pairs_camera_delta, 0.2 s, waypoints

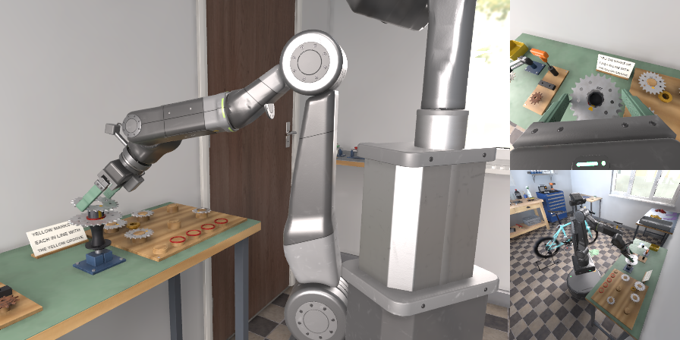R -366 67 859, -72 66 23, 14 -18 97, 99. Base. Camera 381, 0 -98 -19

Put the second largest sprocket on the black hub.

position x=+1 y=+4 z=+1 rotation rx=+0.4 ry=-1.3 rz=+0.0 grip=-10
